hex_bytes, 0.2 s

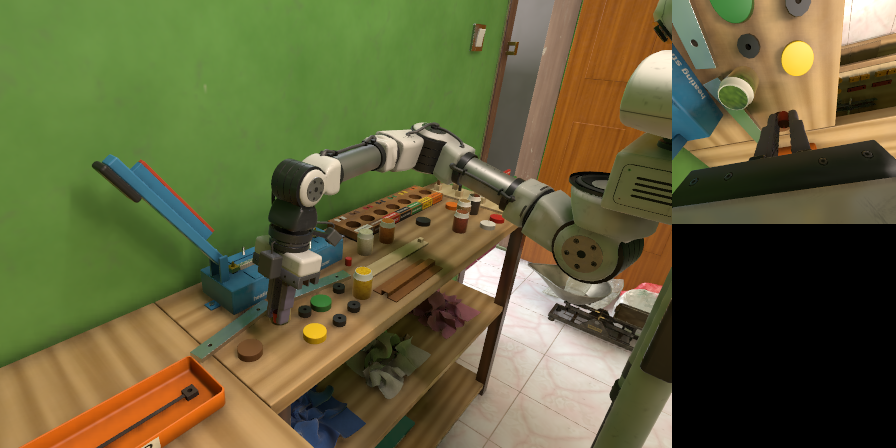R -81 430 566, -14 98 -14, 74 1 -67, 15. Base. Camera 495, 2 42 91, 100 -4 0

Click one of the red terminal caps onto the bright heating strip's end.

78D7F55D8800800800EEE800800800
